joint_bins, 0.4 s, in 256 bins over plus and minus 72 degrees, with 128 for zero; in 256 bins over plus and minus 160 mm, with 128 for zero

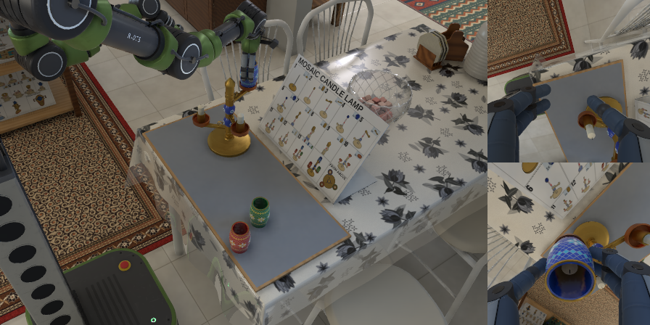R joints -26 42 42 21 -49 147, 685 101 1021, -1 0 -100, -65 -76 0, 52, tips 0 -35 145, 12 34 147, -12 34 147. L joints 14 -2 102 24 -67 142, 505 284 988, 0 0 -100, 93 -36 0, 50, tips 0 34 146, 12 -33 146, -12 -33 147. Torso joints 825. Base. Camera -29 -922 1892, 40 57 -72, 84 -54 3

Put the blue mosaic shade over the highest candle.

128 126 140 125 119 132 126 128 121 128 128 134 128 128 134 128 128 128 128 128 128 128 102 128 128 128 128 128 128 128 128 128 128 128 128 128
